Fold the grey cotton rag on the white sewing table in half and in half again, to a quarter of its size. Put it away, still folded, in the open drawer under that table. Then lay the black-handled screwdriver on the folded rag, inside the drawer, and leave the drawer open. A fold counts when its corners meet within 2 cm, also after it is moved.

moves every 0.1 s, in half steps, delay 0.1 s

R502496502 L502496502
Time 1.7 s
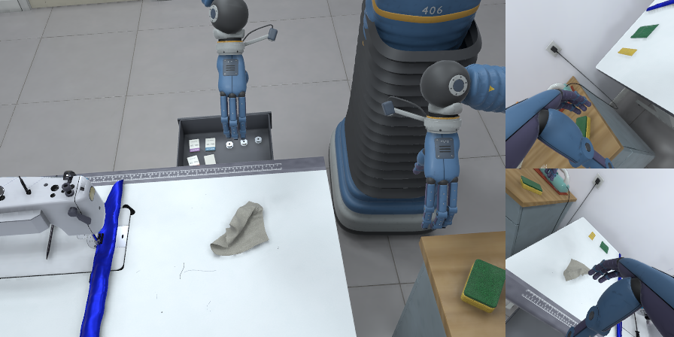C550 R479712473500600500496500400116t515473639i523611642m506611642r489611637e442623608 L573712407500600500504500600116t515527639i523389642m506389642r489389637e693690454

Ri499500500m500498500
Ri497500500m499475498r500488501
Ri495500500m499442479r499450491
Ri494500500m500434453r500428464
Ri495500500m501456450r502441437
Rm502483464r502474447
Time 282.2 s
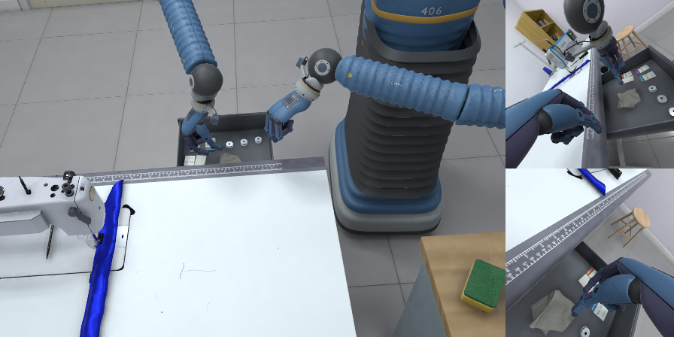C550 R454769498537593496407537494013t516520645i515563642m506534579r491532570e428672617 L502749487493600498588507546000t518455642i518444645m503466575r491467565e645705459

R504494503500500502500 L446550527498500502500t498511498r501500501
L451550526m500500502
L455546524t498510498e447552533
Rt499499499 L466536518m501500501e458548529
R502496500 L477524512
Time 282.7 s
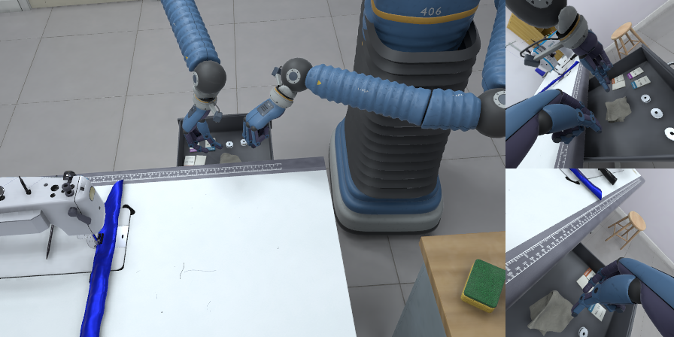C550 R454768499534594495406534494013t516520645i515563643m506534579r491532570e429672617 L487762495494600497588507546000t518455642i518444645m504466576r492467566e630713466

L491510506i500504499m501500500
hold
hold
Rm500500502 L502496502500500500500i500503499
Lt498511498
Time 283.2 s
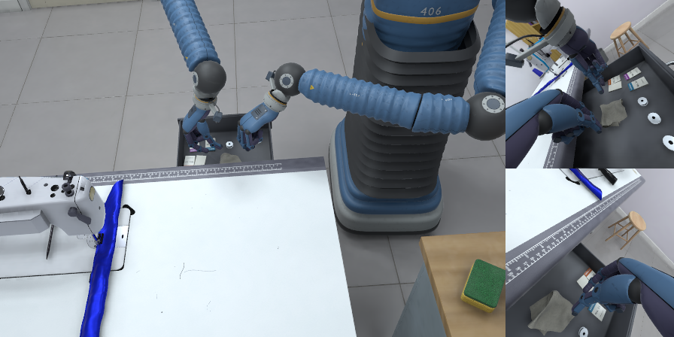C550 R454768499535594495406534494012t517522644i515563643m506534579r491532570e429672617 L484766496493600497588507546000t518455642i518444645m506466576r492467566e627717468

hold
Lm501500500
Rt499498499 Lt498510498
hold
Rm500501502
Li500504499
Rm500500502
hold
Lt498511498
Li500503499
hold
hold
hold
Li500504499
hold
hold
Li500503499
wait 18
Rt499497498
hold
hold
hold
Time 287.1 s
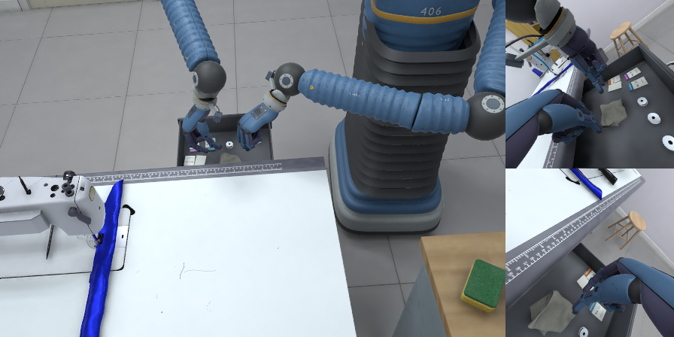C550 R454768499535594495406534494009t517525644i515563643m506534581r491532570e429672617 L484766496494600497588507546000t519455642i518444645m507466576r492467566e627717468

hold
Li499504499
hold
Li500503499
hold
Li500503499m500500501r500501501
hold
hold
hold
hold
hold
hold
hold
Rm500500501
hold
hold
hold
hold
hold
hold
hold
hold
hold
hold
hold
hold
Rt499494499
hold
hold
hold
hold
hold
hold
hold
hold
hold
hold
hold
Rt498497499
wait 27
Rt499496498
hold
Rt499501498i499497499 L504494501
Rt499504498i500494500 L511482496t497515498i500500499r500500501
Rt499505498i500491500 L520468489t497522499i499495500m500500502r500500502
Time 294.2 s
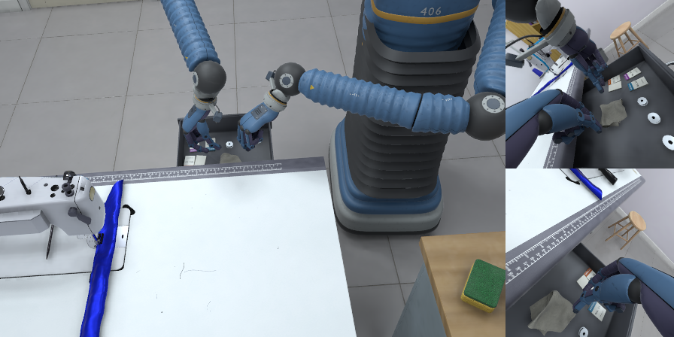C550 R454768499535594495406534494006t517527644i515562642m506535581r491532570e429672617 L485766496494600497588507546000t518455642i517444645m506466577r492468567e627717468

Rt499500498i500495500m500500501 L534452480t497527499i500491500m500500503r500500503
Rt499503498i500495498m500500499r500500498 L548442472502500500500i499493500m500500503
R508496501497494504500t498497499i500495500m500500501r500500501 L558444458509504506500t498520498i500498499e566488473
R514498502492486509500r500500501 L563458442518510511500i499502499e590502472
R522500502485478514500 L565470434524512514500e601490469
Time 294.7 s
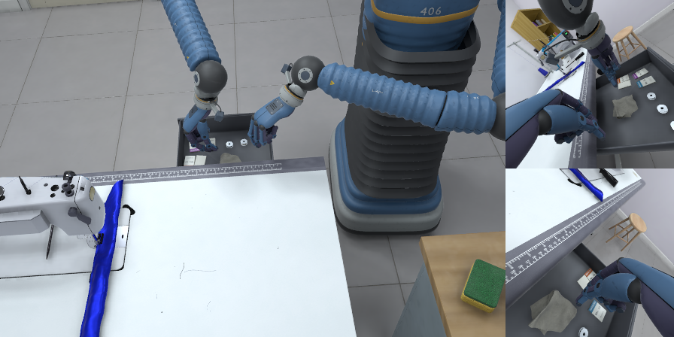C550 R455768499533594495406533491000t517537643i515553642m506535581r491531570e429672617 L496754488491600501589508545002t518469644i516436644m506467580r492468570e638713462

R528502501481470517500 L560480436526512515500i499502499e596488475
R532502502480464519500t498496499 L548484450520510512500e572502486
R532502502478462520500 L532490467515506509500i500502499e543516496
R534504504478462522500 L515494486e516512501
R534506504476462522500 Lt497513498e500506502
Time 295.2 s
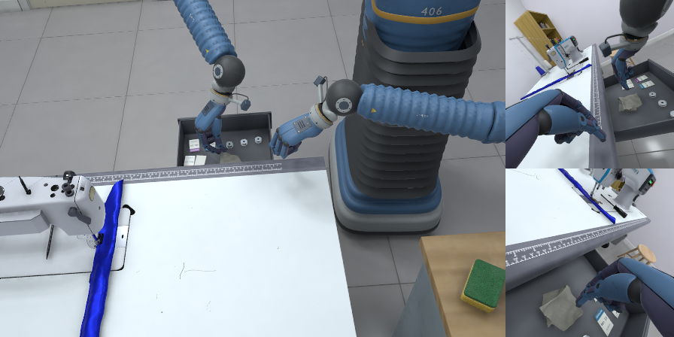C550 R461770498519597486410512458000t517536643i515552643m506535582r491532571e430669622 L507750475481596520592510539002t518470644i515439643m506467580r492468570e661712457

R534504504476462520500 Li499500500
R534504504478462520500 L502498502500500500500
R534504502478462520500
R532504502478462520500
R530504503478464520500e503512517 L502496500
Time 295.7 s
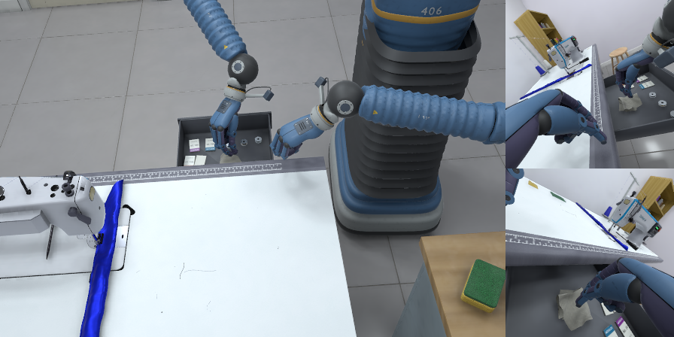C550 R470772498508595471431484430000t517536643i515552643m506535582r491532571e432667626 L507750475481596520592510539006t517474644i515439643m506468580r492468570e662712457

R528504503479466516500 Lt498509497
R522502502483474513500
R516500503490484508500
R508498501495492505500
hold
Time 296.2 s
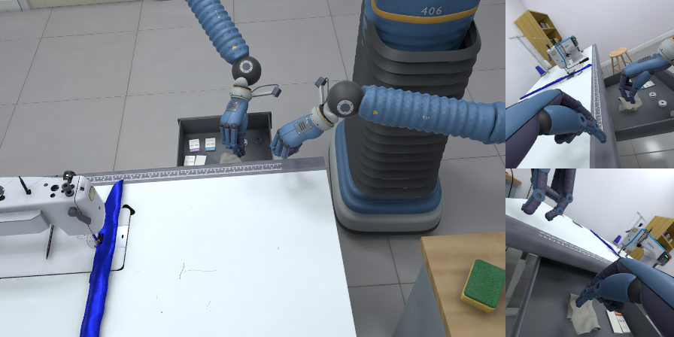C550 R475773497504591460452466419000t517536643i515552643m506535582r491532571e432669630 L507750475481596520592510539004t517472644i515439643m506467580r492468570e662712457

R502496500
hold
Lm500499501
hold
R502498502500502498500
R502502502502508498500
R504510503504514499500
R506518501507522497500
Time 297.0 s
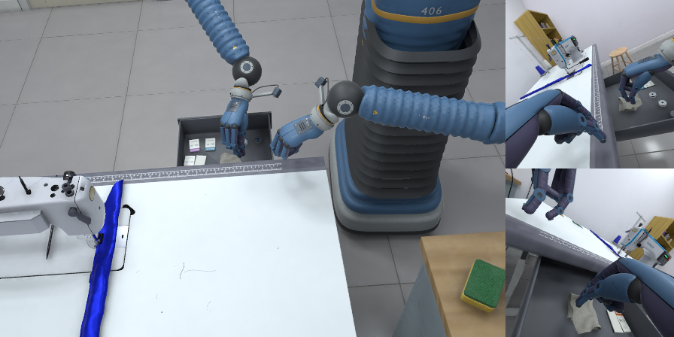C550 R475774497503592460450467420000t517536643i515552643m506535582r491532571e432670629 L507750475481596520592510539004t517472644i515439643m506467581r492468570e662712457

R504520501507526497500
R504518501507524497500
R504514501504518499500
R502510500502510500500
R502510500502504500500
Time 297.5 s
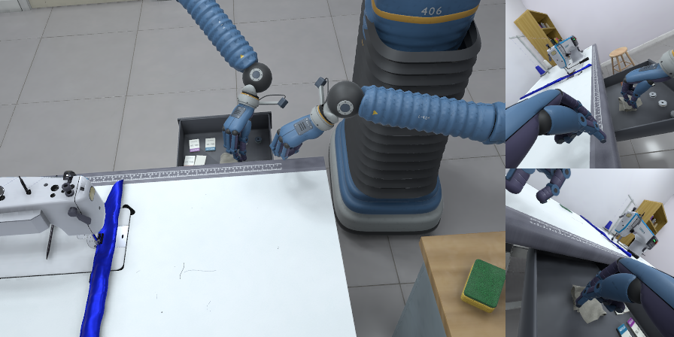C550 R475780498498593464434472430000t517536643i515552643m506535582r491532571e429675619 L507750475481596520592510539004t517472644i515439643m506467581r492468570e661712457

R500512500
R498510502
R496508501t498496500
R496504501
Rm500500499
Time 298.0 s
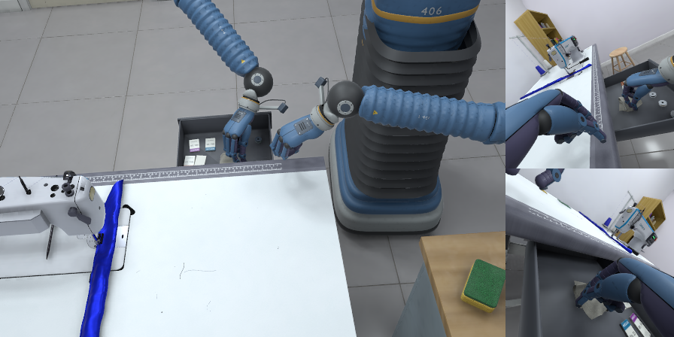C550 R475784497498594465433473431000t516536643i515552643m506535582r491532571e428676617 L507750475481596520592510539004t517472644i515439643m506467581r492468570e662712457

hold
R502496500t498497500
Rt498496500m501500499
hold
R500498498t498496500
R501500496
R503502496t497496500
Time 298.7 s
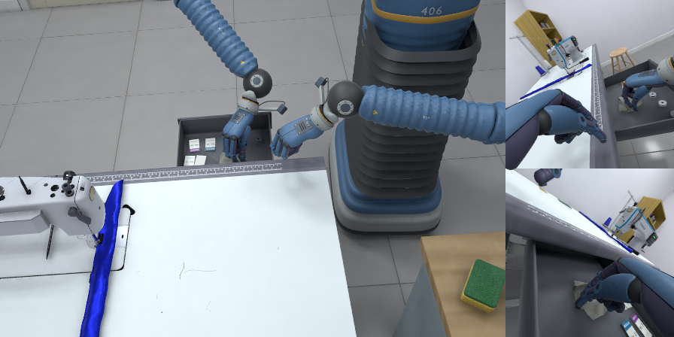C550 R474784497498594465433473431000t516533644i515551643m507534581r491532571e428676616 L507750475481596520592510539004t517472644i515439643m506467581r492468570e662712457

Rt497495500
hold
hold
R500502500500496498500t497492501i500502500
R498502498505486497500t497487501i500506500
R496502497507480495500t497482500i500509499
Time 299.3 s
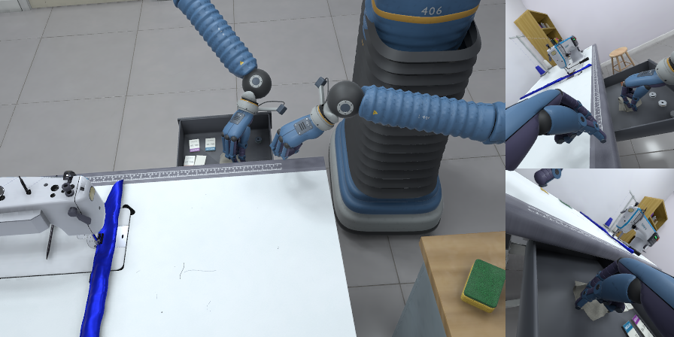C550 R474784496499594466435474429000t516532644i515552642m507534581r491532571e428676616 L507750475481596520592510539004t517472644i515439643m506467581r492468570e661712457

R496502497507478493500t496477499i499511500
R499502496510474492500t496473498i500510500m500501499
R499502496511468494500t496474497 L502496502
R499504494509468494500t495477497i500503500
R499502494507472495500
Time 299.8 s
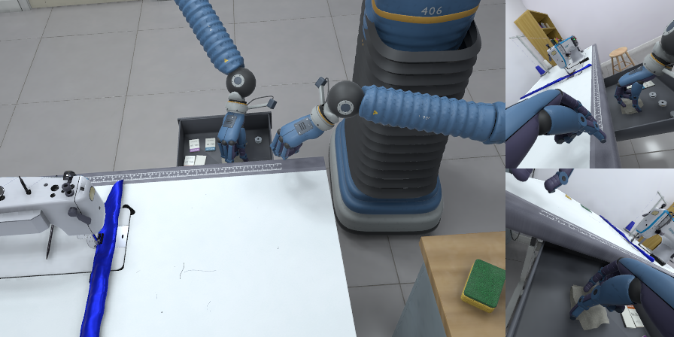C550 R474783495512596475453484413022t516513644i515566642m506533581r491532571e429671621 L507750475481596520592510539004t517472644i515439643m506467581r492468570e661712457

R499502494507476497500t497493499i500498500
R499500494506478499500t499516502i501488497m500500497r500500498
R501500494504482499500t500534502i502476491m500500496r500500496
R499498492502486498500t502548499i504468484m500500496
R501498492502488498500t501537497i503478490m500500496r500500496
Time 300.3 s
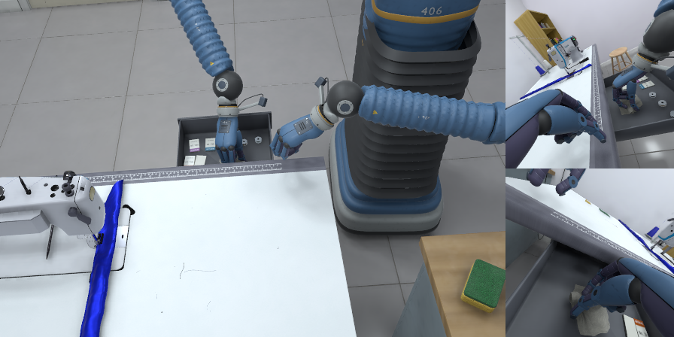C550 R473784494519597485470491405002t516525646i516548636m506536578r491532568e430666618 L507750475481596520592510539004t517472644i515439643m506467581r492468570e661712457

R501498492504488499500t500521497i502489497m500500496r500501496
R501498494t499511498i499495500
R503498496500496500500t499504499i494499501m501500496r500501497
Rt501503499i498498501m501500496r500501497
R502496502t500502500i499499502r500501497
